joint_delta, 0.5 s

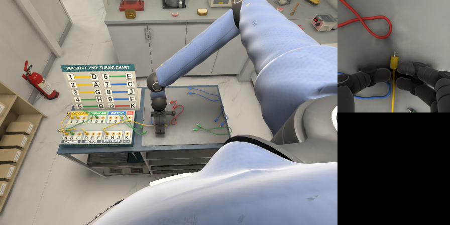R joints 81 36 -125 114 -54 -22 9, 544 -182 12, -1 1 -100, -90 44 1, 9, tips 0 -17 159, 15 15 160, -15 15 160. Torso joints 919. Base. Head -25 58. Camera 119 -36 900, 47 -22 -85, -43 -90 0

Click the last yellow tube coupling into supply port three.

R500500500500500500500492t500502499i500501500m500491500 B500500500 E501500
